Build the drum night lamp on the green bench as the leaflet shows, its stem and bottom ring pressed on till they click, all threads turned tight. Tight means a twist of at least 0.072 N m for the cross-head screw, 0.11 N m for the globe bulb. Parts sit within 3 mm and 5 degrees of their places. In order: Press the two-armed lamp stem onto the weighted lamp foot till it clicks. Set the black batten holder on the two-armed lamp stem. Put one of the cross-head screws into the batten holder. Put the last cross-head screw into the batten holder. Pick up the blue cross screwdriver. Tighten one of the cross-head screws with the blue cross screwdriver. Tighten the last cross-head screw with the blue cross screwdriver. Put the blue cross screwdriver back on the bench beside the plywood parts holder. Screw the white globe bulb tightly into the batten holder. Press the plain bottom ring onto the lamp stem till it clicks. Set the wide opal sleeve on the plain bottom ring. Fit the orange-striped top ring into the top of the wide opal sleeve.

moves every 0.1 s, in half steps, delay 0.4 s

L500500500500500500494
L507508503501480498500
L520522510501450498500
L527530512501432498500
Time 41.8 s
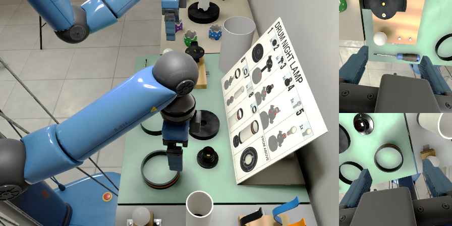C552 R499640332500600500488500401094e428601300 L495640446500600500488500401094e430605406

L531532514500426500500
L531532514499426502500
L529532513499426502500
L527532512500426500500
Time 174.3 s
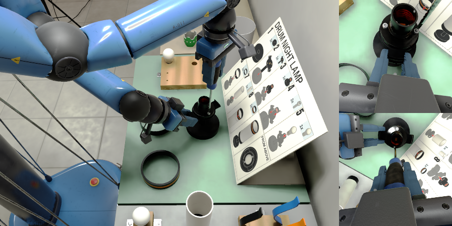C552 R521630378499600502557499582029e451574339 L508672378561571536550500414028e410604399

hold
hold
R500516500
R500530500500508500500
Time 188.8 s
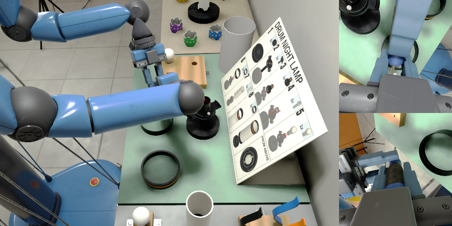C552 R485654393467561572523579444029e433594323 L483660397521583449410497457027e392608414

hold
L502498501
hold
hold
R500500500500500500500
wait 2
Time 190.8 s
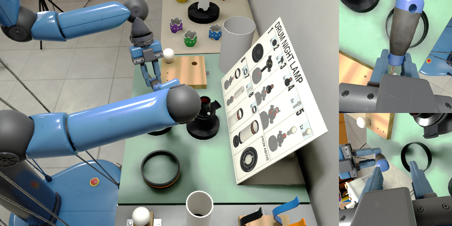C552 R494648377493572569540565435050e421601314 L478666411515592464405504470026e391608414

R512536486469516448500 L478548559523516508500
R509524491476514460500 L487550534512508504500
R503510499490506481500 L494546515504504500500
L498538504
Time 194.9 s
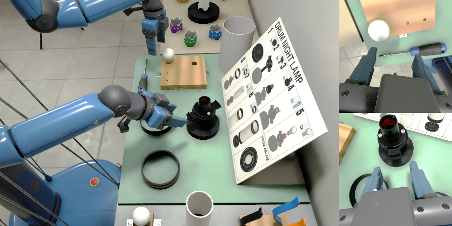C552 R499662372561571535550500413050e396607310 L481662452500600500469500405066e406606420

L527514518500430500500
L518510514500454500500
hold
L500498500501498498500
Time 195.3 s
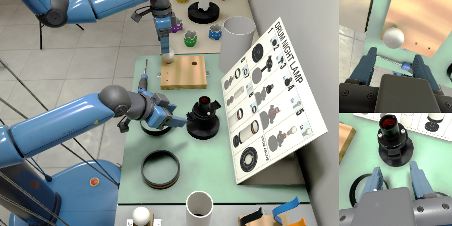C552 R499662372561571535550500413050e396607310 L487664456500600500525500403066e413604424

hold
L497498496
L481488485500494500500
L458474469500484500500
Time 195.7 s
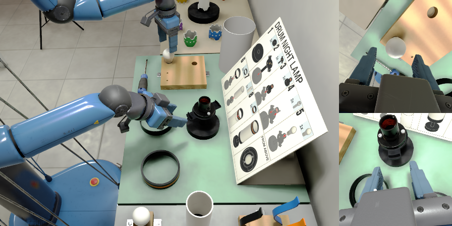C552 R499662372561571535550500413050e396607310 L490666459500600500551500414066e417602426

L436482453500476500500
L427498446500472500500
L435512452500474500500
L451522463500482500500
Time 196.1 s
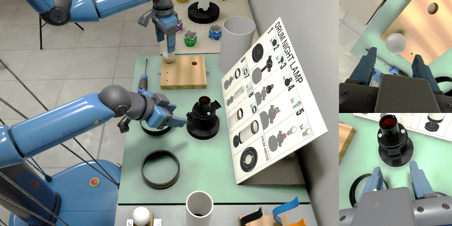C552 R499662372561571535550500413050e396607310 L487664456500600500554500416066e415603425

L474518480499490502500
L491508495
hold
L500500500
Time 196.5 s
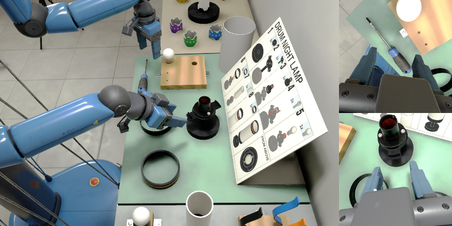C552 R499662372562571535550500413050e396607310 L473664446501600501569500427066e399607417

hold
hold
hold
L501500498
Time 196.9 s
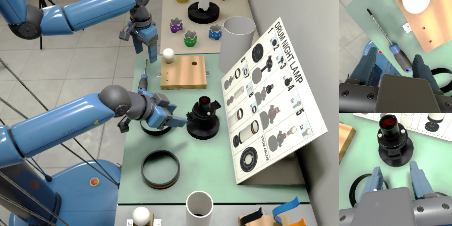C552 R499662372561571535550500413050e396607310 L470666444500600500571500430066e396607416

L501500498
hold
hold
L523484516
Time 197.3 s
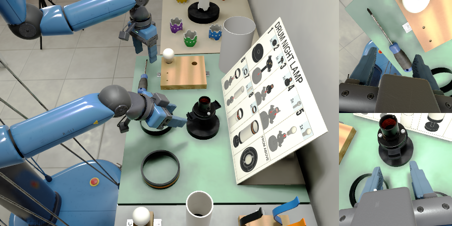C552 R499662372561571535550500413050e396607310 L470666444500600500571500429066e396607416

L549472537
L567482548
L572502553
L562514546
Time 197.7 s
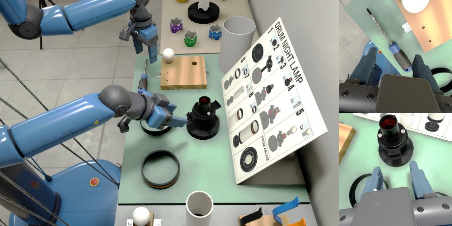C552 R499662372561571535550500413050e396607310 L471665444500600500571500429066e396607416

L542520531501500498500
L519512515
L503502504
L498498499
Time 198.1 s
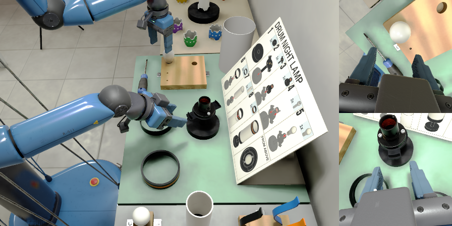C552 R499662372561571535550500413050e396607310 L486663455500600500571500429066e411605422

hold
hold
hold
L502502501
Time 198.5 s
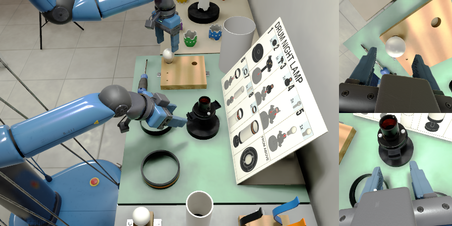C552 R499662372561571535550500413050e396607310 L489665458500600500571500429066e416603425

L502502501
L502500501
hold
hold
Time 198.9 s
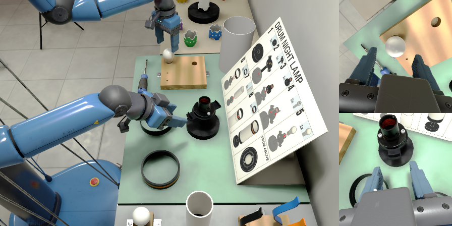C552 R499662372561571535550500413050e396607310 L490666458500600500571500429066e416603425

L500522500
L500544500
L500548500
L502544501
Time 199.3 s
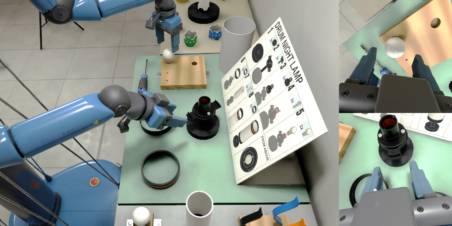C552 R499662372561571535550500413050e396607310 L490666458500600500571500429066e417603426

L500540500
L498532499500500500474
L500520500
hold
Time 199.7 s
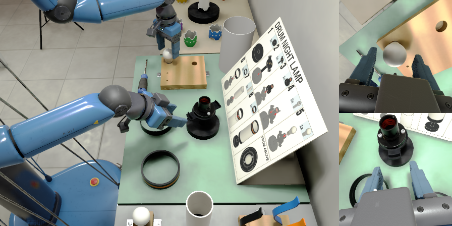C552 R499662372561571535550500413050e396607310 L490675458500600500571500429066e418602426

L500500500
hold
hold
hold
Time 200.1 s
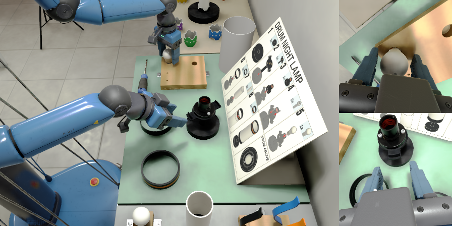C552 R499662372561571535550500413050e396607310 L490681458500600500571500429054e419601427

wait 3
L498498499
hold
hold
R516518508 L498480499
R531536518 L498460499
R533538519 L500456500
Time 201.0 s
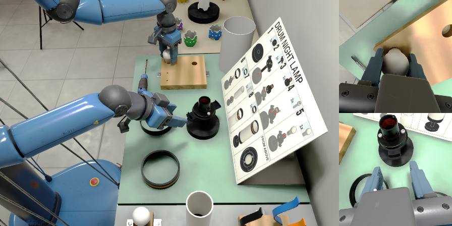C552 R499662372561571535550500413050e396607310 L490681458500600500571500429044e419602427

R527532517 L501454498500498500500
R523524512 L507448483500490500500
R516516508500500500460 L515442463499480502500
R507510504500500500460 L524446436499466502500
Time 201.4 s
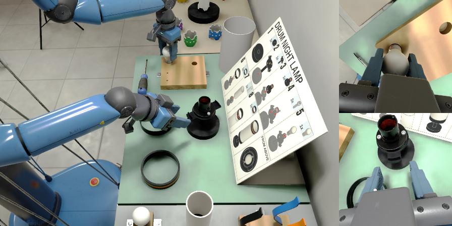C552 R502666374562571535550500413050e400607312 L490676458500600500571500429044e418602426

R502504501500500500460 L534452414498454499500
L537456407498448499500
R500500500500500500462 L537456407500448500500
L537458407500448500500
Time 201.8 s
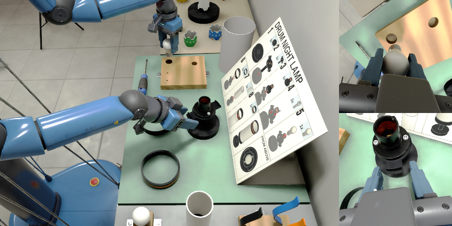C552 R508672377562571535550500413050e407605317 L492665454500600500576500435044e417603424

L537460407498448499500
L537458407498448499500
L537458407497448501500
L537464407497446501500
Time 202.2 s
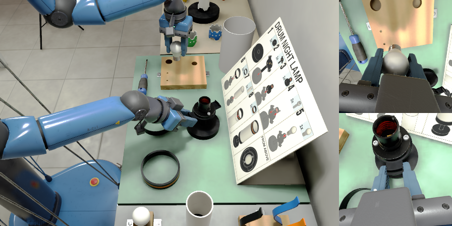C552 R508672378562571535550500413028e408605317 L499654434500600501595500468044e421602419

L538472405500446500500
R500500500 L540490401500446500500
L539508403498446499500
L530520421498454499500
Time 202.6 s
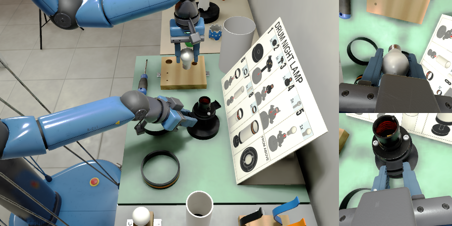C552 R508672378562571535550500413028e408605317 L507645413500600500600500507044e428599413

L522522444500466500500
L511514470500482500500
hold
hold
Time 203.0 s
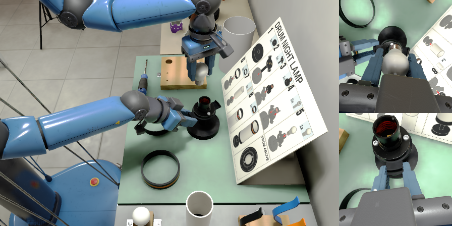C552 R508672378562571535550500413028e408605317 L516643391500600500588500547044e438593405

L501498503
hold
L498504499
L496508498
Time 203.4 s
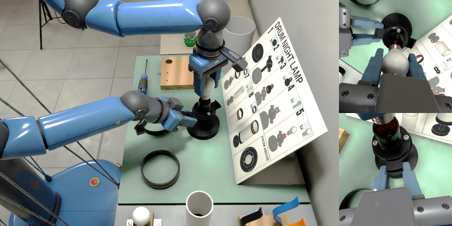C552 R508672378562571535550500413028e408605317 L519646383500600500580500560044e441590401

L499508497
L500508500
L500510500
L498510499
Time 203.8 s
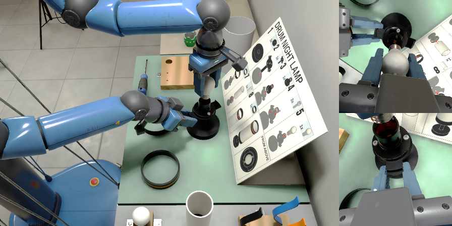C552 R508672378562571535550500413028e408605317 L519646383500600500580500560044e441591401

L500508500
L500508500
L500508500
L500510500
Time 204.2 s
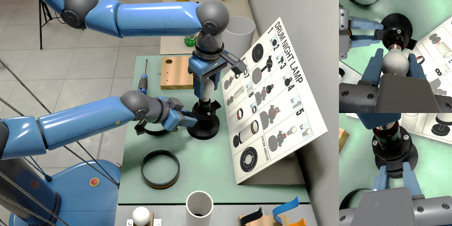C552 R508672378562571535550500413028e408605317 L518649383500600500580500560044e441591401

L498510499
L500508500
L500510500
L500508500498500499500
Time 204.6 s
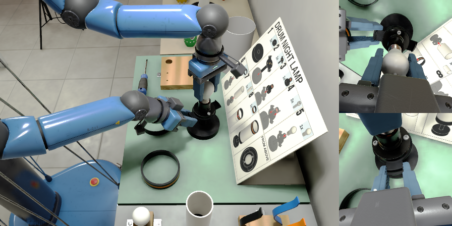C552 R508672378562571535550500413028e408605317 L518651383500600500580500560044e441591401

L500504500
R500500500 L500500500500500500500
hold
hold
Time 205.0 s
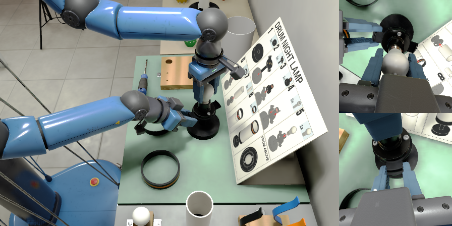C552 R508672378562571535550500413028e408605317 L518653383500600500580500560044e441591401

hold
hold
hold
L499500497500550500500
L500502496501598498500
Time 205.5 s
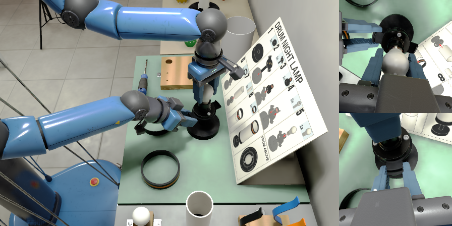C552 R508672377562571535549500413028e408605317 L518653383500600500580500560044e440591401

L499502497500614500500
L499502497500616500500
L499502497500616500500
L497502496500616500500
L497502496500616500500
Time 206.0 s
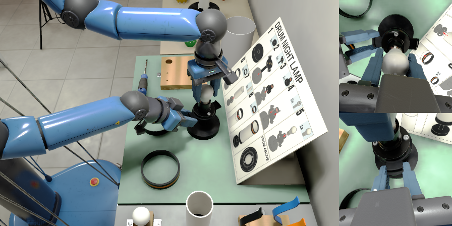C552 R508672377562570535549500413028e407605317 L518653383500600500596500528044e440591401

L496502498500618500500
L496502498500618500500
L496502498500616500500
L496502498500616500500
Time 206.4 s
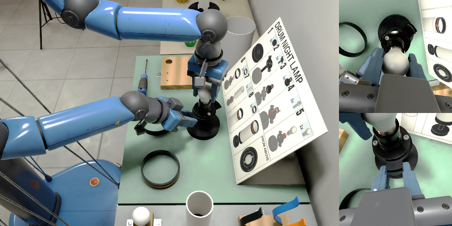C552 R508672377562570535549500413028e407605317 L518653383500600500582500443044e441591401

L496502498500616500500
L496502498500616500500
L496502500499618502500
L497502501500618500500
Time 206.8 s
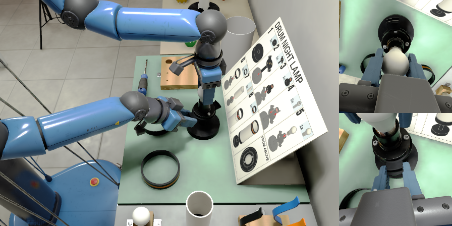C552 R508672377562570535549500413028e407605317 L518654383500600500508500400044e440591401

L497502501500616500500
L497502501502616501500
L497502501502616501500
L497502501500614500500
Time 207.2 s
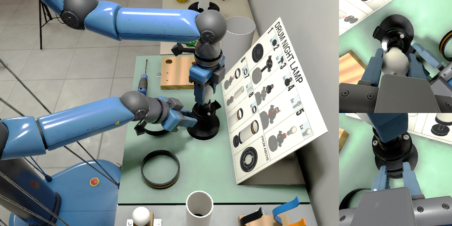C552 R508672377562571535550499413028e407605317 L518654383501600500420500440044e440591401

L500502500500616500500
L500502500500616500500
L500502500500608500510
L500502500500566500500
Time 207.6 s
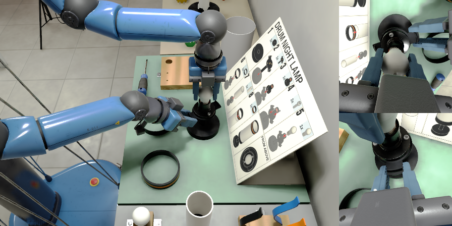C552 R508672377562571535550500413028e407605317 L518654383500600500401500513044e440591401

L500502500500522500500
hold
L500498500501492498500
L500498500500450500500
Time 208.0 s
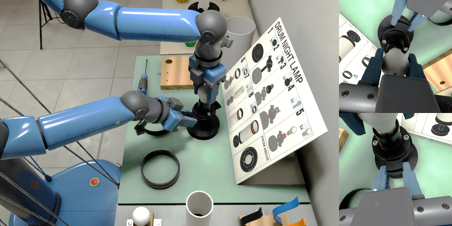C552 R508672377562571535550500413028e408605317 L518654383500600500446500584044e441591401

L500498500500406500500
L500498500500388500500
L500500500500386500500
L500500500500384500500
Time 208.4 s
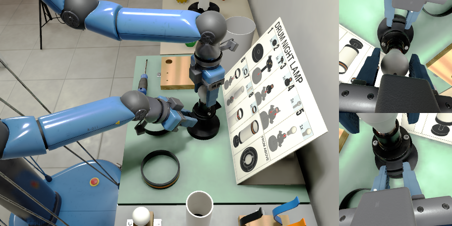C552 R508672377562571535550500413028e408605317 L518654383500600500452500588054e440591401

L500500500500384500500
L498500499500384500500
L498498499500384500500
L500498500500384500500
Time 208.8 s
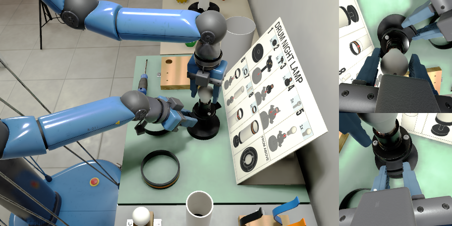C552 R508672377562571535550500413028e408605317 L518654383500600500404500528054e440591401

L500500500500384500500
L500500500500386500500
L500500500500386500500
L500500500500384500500
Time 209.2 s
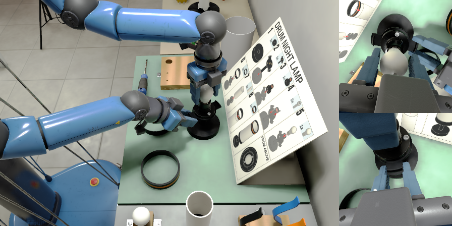C552 R508672377562571535549500413028e408605317 L518654383500600500418500443054e440591401

L500498500498384499500
L500498500498384499500
L500500500500384500500
L500500500500384500500
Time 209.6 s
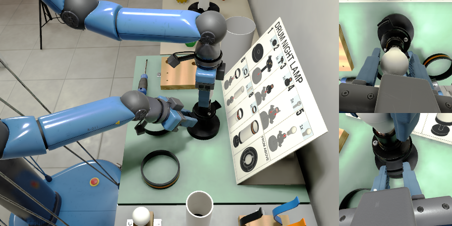C552 R508672377562571535549500413028e408605317 L518654383500600500492500400054e440591401

L500500500500384500500
L498500499500384500500
L498500499500384500500
L500500500500384500500
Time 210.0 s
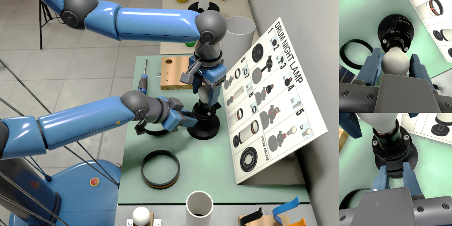C552 R508672377562571535549500413028e408605317 L518654383500600500572500431054e440591401

L500498500500392500487
L500498500500434500500
hold
L498500499500498500500
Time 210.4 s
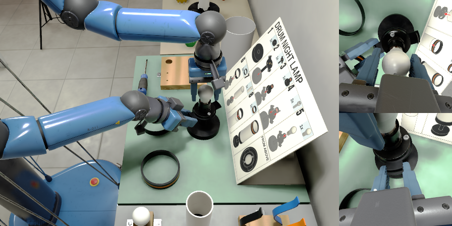C552 R508672377562571535549500413028e408605317 L518654383500600500599500513054e440591401

hold
hold
L498500499500550500500
L498502499500598500500
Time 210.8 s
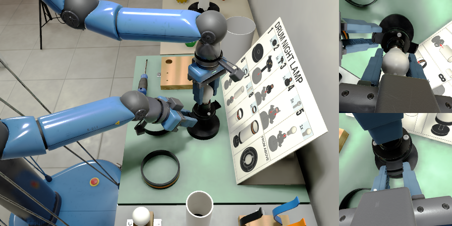C552 R508672377562571535550500413028e408605317 L518654383500600500580500560044e441591401

L498502499500614500500
L498502499500616500500
L498502499500616500500
L498502499500616500500
L498500499500616500500
